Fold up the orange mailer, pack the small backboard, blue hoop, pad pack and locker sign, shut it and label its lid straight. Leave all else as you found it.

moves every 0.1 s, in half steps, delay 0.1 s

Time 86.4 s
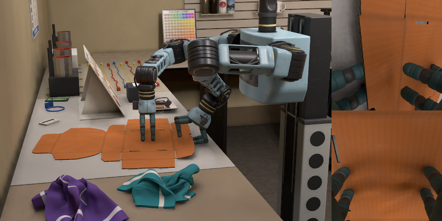C515 R480640690499600500504500400104t519440631i519560631m481560631r481440631e508575760 L513641667443582498418443497037t519527611i519474611m481474611r481527611e525557606

Rr500502501 L483484500
L482482499
Rt500503501 L486486500
hold
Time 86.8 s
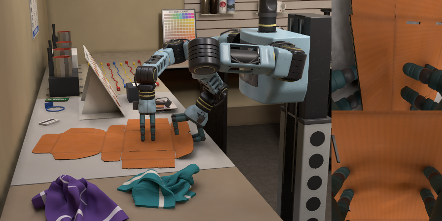C515 R480640690499600500504500400104t519440631i519560631m481560631r481440631e508575760 L510638667443582498418443498038t519527611i519473612m481473612r481527611e526556604

Rm500500501 Li500501499
Lm500501499
Ri500497501
Li500501498m500501498
L496494499i500502498
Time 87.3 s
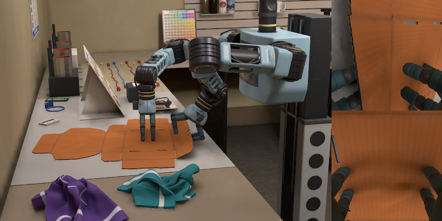C515 R480640690499600500504500400104t519440631i519560631m481560631r481440631e508575760 L509638667443582498418442498038t519527611i519472612m481473612r481527611e526555604

Rt500502502 L492486497
L484476496m500501498
L477468494e508472483
L469464492
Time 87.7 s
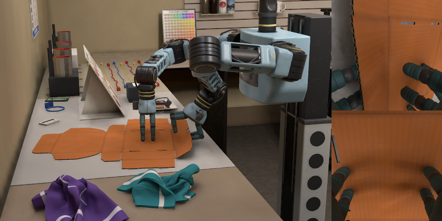C515 R480640690500600500504500400104t519440631i519560631m481560631r481440631e508575760 L509636667443582498418443497038t519527611i519473611m481473611r481527611e526554603

Rr500502500 L462466493500500497500
L455470494500500494500i500502498
Rt500502500i500498501 L449476497500500492500m500501498
L446484497501500490500
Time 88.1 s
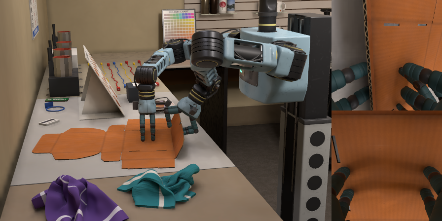C515 R480640690500600500504500400104t519440632i519560631m481560631r481440631e508574760 L504631666443582498418443497037t519527611i519473611m481473611r481527611e528550600

L443492497501500487500
L445500499501500490500
L448508499500500492500m500501499
L467502499500500497500e500498503
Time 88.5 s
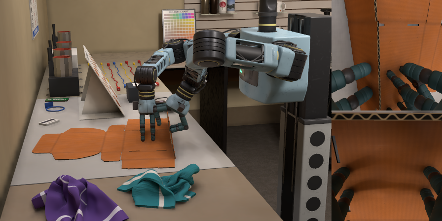C515 R480640690500600500504500400104t519440631i519560631m481560631r481440631e508575760 L494629666449586498414449497036t519527611i519474610m481474610r481527611e529550598

L503484500500500503500i500499501
Rr500501501 L534458500500500508500
Rt500501501 L551434500500500511500
L545438500500500508500
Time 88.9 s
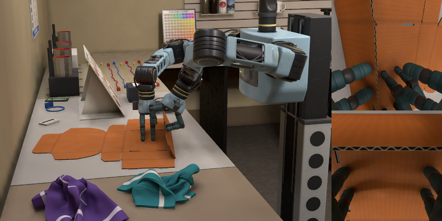C515 R480640690500600500504500400104t519440631i519560631m481560631r481440631e508575760 L493627666449586498414449498036t519527611i519474610m481474610r481527611e529548598

L527460501500500506500
Rm500500499 Lm500499501
Ri500499501
L501500501
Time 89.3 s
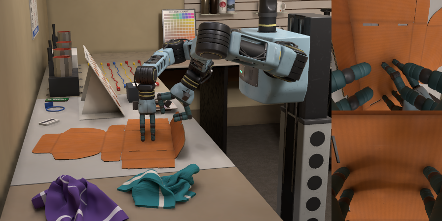C515 R480640690500600500504500400104t519440631i519560631m481560631r481440631e508575760 L499619666445584499416445498037t519527611i519474611m481475610r481527611e531543596

hold
Rt499502500
hold
Rm500500501
Rt500501500r500501500 L500500503
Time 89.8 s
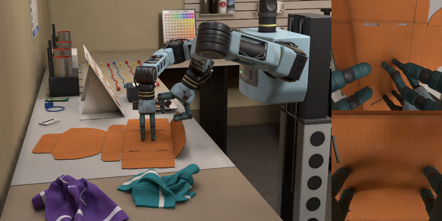C515 R480640690500600500504500400104t518440631i519560631m481560630r481440631e508575760 L499619666445584498416445498037t519527611i519474611m481474611r481527611e531543597

Ri500499500
hold
L500500500
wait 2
Ri500500501 L510500490497516494500
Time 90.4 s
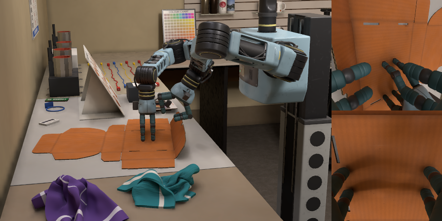C515 R480640690500600500504500400104t518440631i519560631m481560631r481440631e508575760 L499619666445584498416445498037t519527611i519474611m481474611r481527611e531543597

L518502479496534487500
Rr500501501 L531502466496556482500e544492422
Rt501501501 L540504458497572480500e561496402
L544502453500582483500e575504394
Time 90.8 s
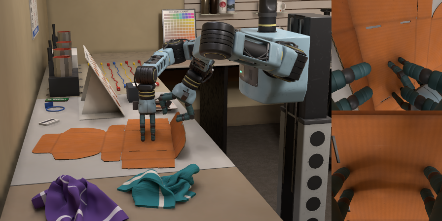C515 R480640690500600500504500400104t518440631i519560631m481561631r481440631e508575760 L502619663451587505414450513037t519527611i519474611m481474611r481527611e535543590

L545504452503586486500e583516397
L545504452507588490500e592526400
L545504452510588496500e596534409
L544504453516586501500
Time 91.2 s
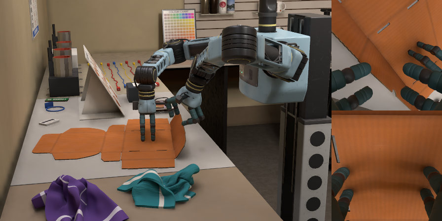C515 R480640690500600500504500400104t518440631i519560632m481560631r481439631e508575761 L510620655467590527427457554037t519527611i519474611m481474611r481527611e549544572

Ri500500499 L545504455520584506500
L544508453523584511500
Rr500502501 L541516453525580514500
L527538459523568514500
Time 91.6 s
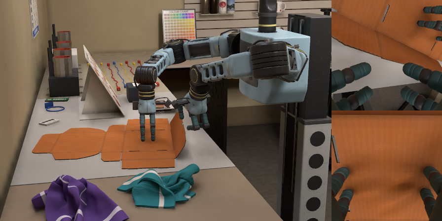C515 R480640690500600500504500400104t519439631i519560631m481560631r481439631e508575760 L517620648482587546458451576037t519527611i519474611m481474611r481527611e566553558

L513560467520554511500
L497570480513532507500
Ri500501501 L486562492507516504500
L470532499
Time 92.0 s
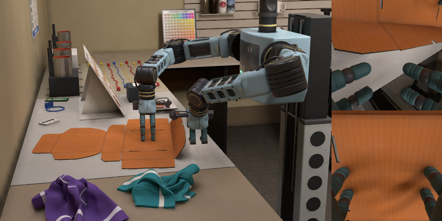C515 R480640690499600500504500400104t519439631i519560631m481560631r481439631e508575760 L522629641497578562495438578037t519527611i519474611m481474611r481527611e573562555

Rt501502501 L455502500
L439482501e458484517
Rr500503501e501506501 L428476507
L422478518e436484530
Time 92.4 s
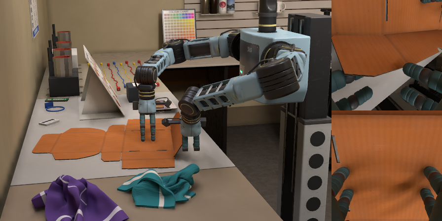C515 R480640690500600500504500400105t519439631i519560631m481560631r481439631e508575760 L515631641498577563498437577037t519527611i519474611m481474611r481527611e568563557

L424480531e436492533
L431484544
Rt500502501 L441486554499500501500
L449484559499506501500
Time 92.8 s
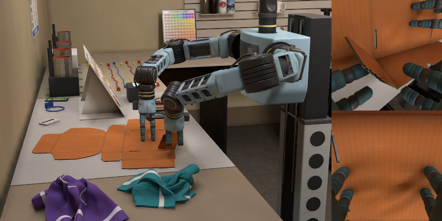C515 R480640690500600500504500400105t519440631i519560631m481560631r481439631e508575760 L502628645499578563498437577037t519527611i519474611m481474611r481527611e556560562

L459484564499516501500
L476486569500528500500
Rr500503500 L497488574501536501500
Rt501503500 L518496575501534501500
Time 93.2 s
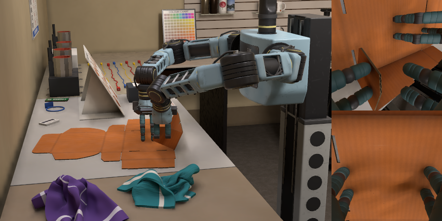C515 R480640690500600500504500400105t519440631i519560631m481560631r481440631e508575760 L495625656504578562504438578037t519527611i519474611m481474611r481527611e545560571

Ri500500499 L533508569501530501500
L545520559500522500500
Rm500499500 L550528547500518500500
L547530533500514500500e489506514
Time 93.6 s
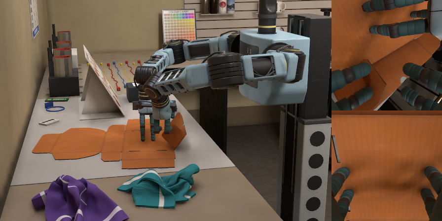C515 R480640690500600500504500400105t519440631i519561631m481561631r481440631e508575761 L499626668515578561519437575037t519527611i519474611m481474611r481527611e538562578

Rr500502501 L541528521
Rt500502501i500500501 L525518511500506500500
hold
L504504501
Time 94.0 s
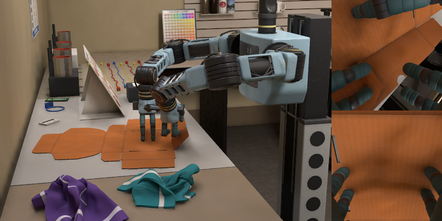C515 R480640690500600500504500400105t519440631i519561630m481561631r481440631e508575760 L507631672519578560524437574037t519527611i519474611m481474611r481527611e537563580

Ri500499501
Rr500502502
Rt500502502 Lm500499501
Rm500499501
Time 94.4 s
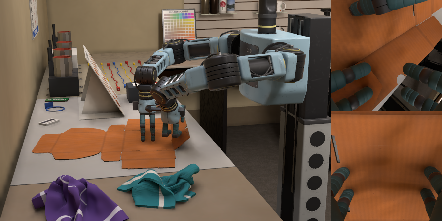C515 R480640690500600500504500400105t519440631i519561631m481561631r481440631e508575761 L507631672520578559525437574037t519527611i519474611m481474610r481527611e537563580

Rm500499501 L503504503
L493494493500492500500
L473472473500482500500
Rt500503500r500502500 L465460445500470500500
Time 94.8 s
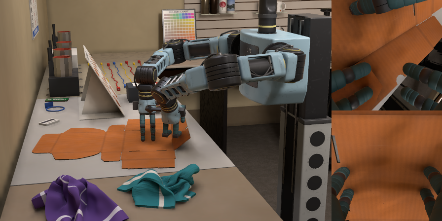C515 R480640690500600500504500400104t519440632i519560631m481560631r481440632e508575760 L507631672519578560524437574037t519527611i519474611m481474611r481527611e537563580

L475462418500458500500
L513460408500456500500
L562448418500460500500e613460415
L576446458500472500500
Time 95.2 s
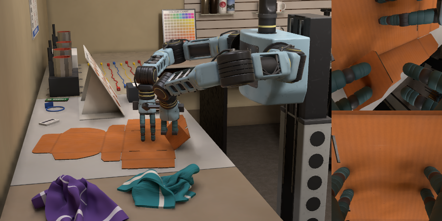C515 R480640690500600500504500400105t519440631i519561631m481561631r481440631e508575761 L503624660506578562507437578037t519527611i519474611m481473611r481527611e547559570

L551462511
L500486537500496497500
L451506533
L426516514
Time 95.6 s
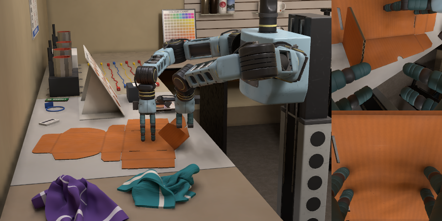C515 R480640690499600500504500400105t518439631i519560631m481560631r481440631e508575761 L512617656497578563498437578037t519527611i519474611m481473611r481527611e556553564

L421522503
L443508497
L483480497i500497502
Rt501503501m500498500 L510464496i500497502
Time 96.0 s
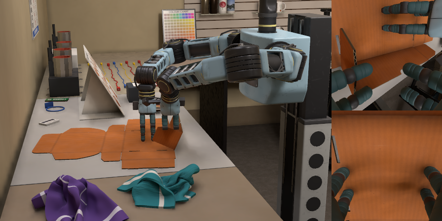C515 R480640690500600500504500400105t518440631i519560631m481560631r481440631e508575760 L500620659499578563498437578035t519527611i519475610m481473611r481527611e548556569

L516470499i500499501
L507486499
hold
hold
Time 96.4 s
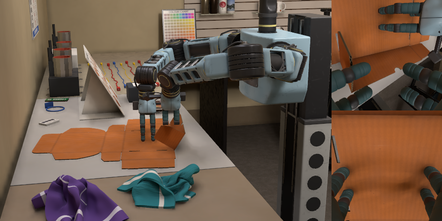C515 R480640690500600500504500400105t519440631i519560631m481560631r481440631e508575760 L501615658498578563498437578037t519527611i519473611m481473611r481527611e550554567

hold
L480498477
L459496451e506504494
R506522503500498500500i500499500 L432508424499500499500
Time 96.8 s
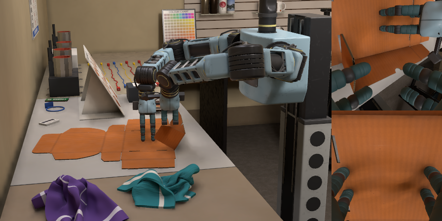C515 R480640690500600500504500400105t519440631i519560631m481560631r481440631e508575760 L500615657498578563498437578037t519527611i519473611m481473611r481527611e551554567

R508522503500496500500 L415526407496500496500
R513522501500492500500 L405546400493498496500
R516522501499490499500i500498501m500499501 L404558401492498494500
R518520501499488499500 L412562410492498494500
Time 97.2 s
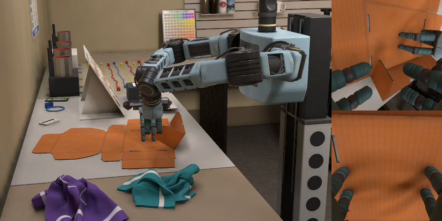C515 R481640690499600500506500400106t519439631i519561631m481560631r481439631e508574760 L484619640500579561496439579037t519527611i519473611m481473611r481527611e549558568

R521520501499486499500r500503501 L424558421493498496500
R523520500499484499500 L439546436493498499500
R523520500499486499500r500504501 L455534452494498500500
R523520500500488497500t501504502 L473520473
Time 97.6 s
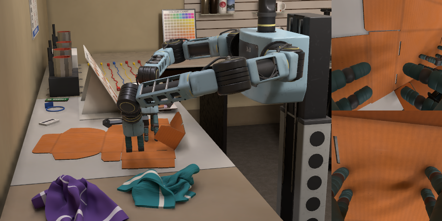C515 R482640689499600500514500401107t518439631i519562631m481561631r481438631e508574761 L471629626502581559494441581037t519527611i519473611m481473611r481527611e543564573

R521520501500490497500t501505502i500496502m500497501r500505502 L489510489
hold
R513520501499494499500i500495502r500505502
hold
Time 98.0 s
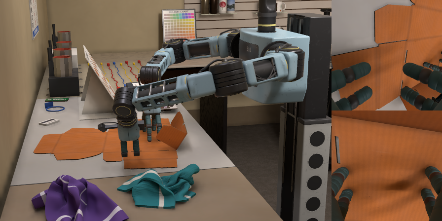C515 R484640689499600500519500402107t518438631i519562631m481561631r481438631e509574761 L469631624502582558494442581037t519527611i519473611m481473611r481527611e541566575

Rt501506501m500497501r500506501
Rt501506502i500494501
Rt501507502m500497501r500507501
Rr500507502
hold
R510510504t501506502i500495502m500498501r500505502
R510490504
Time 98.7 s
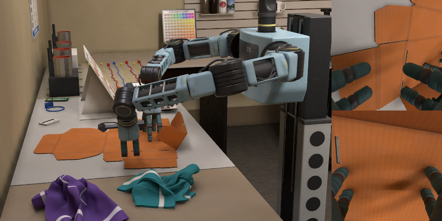C515 R484640689499600500520500402107t518438631i519561631m481561631r481439631e509574761 L469631624501582558494443582037t519527611i519473611m481473611r481527611e541566575

R508470503t501504502i500497502m500500501r500503502
R506452500i500499502m500501501r500501502
R503450500t500496500i500504500m500503500r500496500
Rt499495499i500504499r500495499
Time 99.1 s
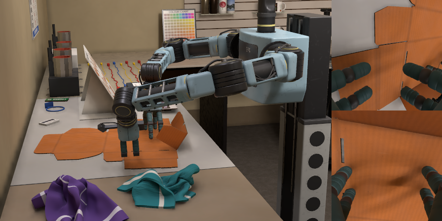C515 R485636689500600500520500402099t519443633i519558633m481560632r481442633e509573762 L469631624501582558494443582037t519527611i519473611m481473611r481527611e541566575

Ri500504498r500496498
hold
Rt500499499m500501499
hold
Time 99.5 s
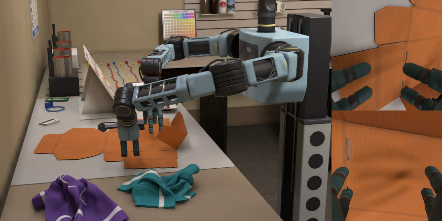C515 R485632689500600499520499402108t518438632i519562631m481562632r481438631e509571762 L469631624501582558494443582037t519527611i519473611m481473611r481527611e541566575

hold
hold
R503498503
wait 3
R503500500 B500501499
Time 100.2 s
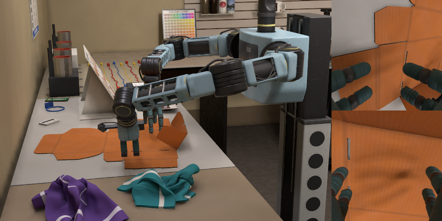C515 R485632690500600499520499402109t519437631i519563631m481563631r481437631e509571763 L469631624501582558494443582037t519527611i519473611m481473611r481527611e541566575

B503508489
B509519472
B514529459
B514530458
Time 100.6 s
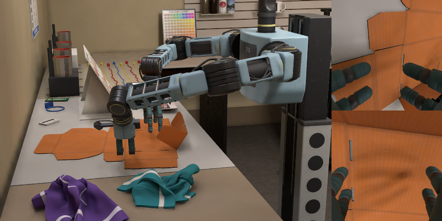C515 R485632691500600499515499401109t519437631i519563631m481563631r481437631e511571762 L465630626504582557498443582037t519527611i519473611m481473611r481527611e535566574

B510523469
B504510486
hold
hold
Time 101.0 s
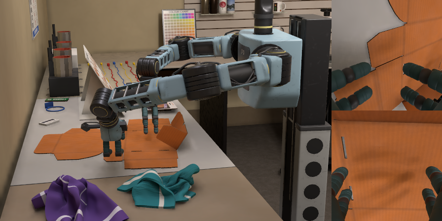C515 R483632689500600500507500400109t519437631i519563631m481563631r481437631e516571760 L458631626509581557504442581037t519527611i519473611m481473611r481527611e523566570

hold
hold
hold
hold
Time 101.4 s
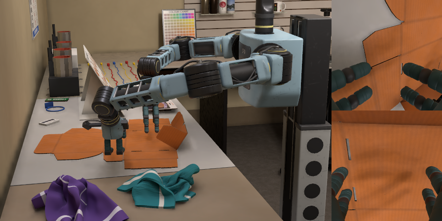C515 R483632690500600499507499400109t519437631i519563631m481563631r481437631e516571760 L458631627509582557504443582037t519527611i519473611m481473611r481527611e523566570

hold
L504498501
hold
hold
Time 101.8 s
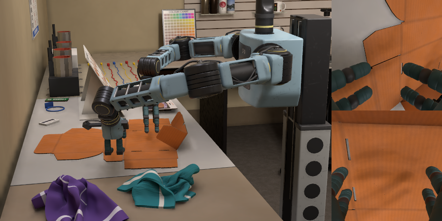C515 R483632690500600499507499400109t519437631i519563631m481563631r481437631e516571760 L458631628509582557504443582037t519527611i519473611m481473611r481527611e523566570

R494510500500502500500t500501500i500499500m500498500r500501500 L500504500
R490522501500504500500 L497508500
R484532501500506500500t500507502i500488503m500488503r500512503 L494516500500502500500
R484534501t500501500i500498500m500498500r500501500 L493520501
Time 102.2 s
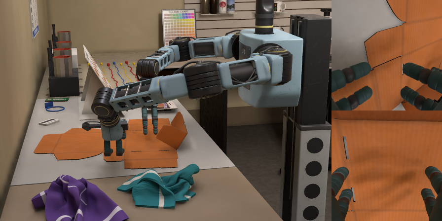C515 R482634690500600500506500400107t519438631i519562631m481561631r481438631e516572759 L458632627509582557504443582037t519527611i519473611m481473611r481527611e523566570

R489538500501504501500t500509502i500487503m500487503r500513503 L492522500
R496538501t500498499i500503499m500504499r500496499 L493518501500502500500
R501530501 L496516501
R501526501500500500500i500506498m500507498r500494498 L496512501
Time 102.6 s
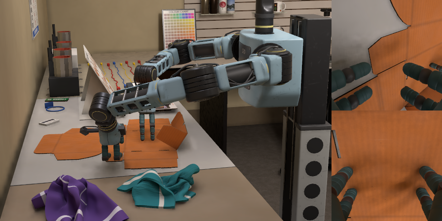C515 R480640690499600500504500400096t519443632i519555633m481555633r481444633e515575758 L456635627510582557505442582037t519527611i519473611m481473611r481527611e521569573

Rt500497499i500507498m500506498r500494498
Rt500498499i500508498r500494498
Rt500498499i500509498m500501499r500494498 L497502500
Ri500510498m500499500r500494498
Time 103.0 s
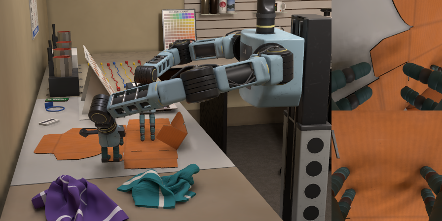C515 R480640690499600500504500400100t519439631i519556632m481562631r481442631e515575758 L456636627510582557505442582037t519527611i519473611m481473611r481527611e520570575

Ri500510498r500494499
Ri500509498r500494499
Ri500506499
Rt500501501m500499501
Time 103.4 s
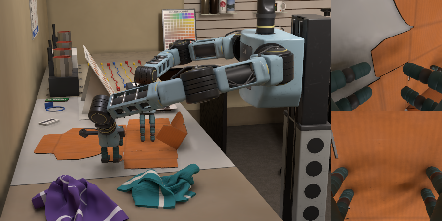C515 R480640690499600500504500400110t519438630i519564630m481561630r481440631e515575757 L456637627510582557505442581037t519527611i519473611m481473611r481527611e520570575

Ri500502500 L497500506
Rt500502501i500499500
hold
Rt500503501i500497500
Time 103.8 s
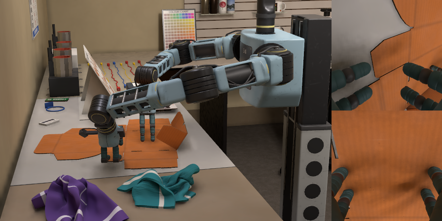C515 R480640690499600500504500400112t519438631i519566630m481561631r481440631e515575757 L456637627510582557505442582037t519527611i519473611m481473611r481527611e520570575

Ri500496501
Ri500496501
Rt500504501i500495501m500498501
Ri500495502 L499506504
Ri500495502r500494500 L499516507
Rt500504502i500495502m500498502 L500522511
Rt500505502i500494502 L499520513
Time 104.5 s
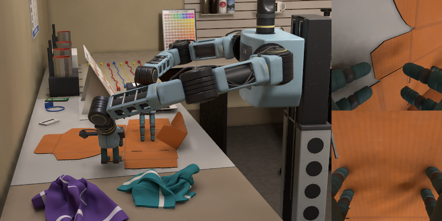C515 R480640690499600500504500400108t519439631i519563630m481560631r481440631e515575757 L456638628510581557505442581037t519527611i519473611m481473611r481527611e520571576

L499514516
R501522507t500503501m500498501r500497499 L499510516
Rt500507502i500488503m500489502r500508502 L499506516
Rt500514503i500478504m500479503r500519503 L499502516
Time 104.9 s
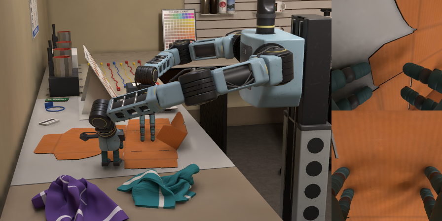C515 R480640690498600500504500400106t519439631i519561631m481560632r481440632e515575757 L456640630510581557505442581037t519527611i519473611m481473611r481527611e519573577

Rt500519503i500470503m500471503r500527503 L499502516
Ri500471503
Rt500514502i500477502m500478502r500522502 L500498511
Rt500505500i500490501m500490501r500512501 L499496510
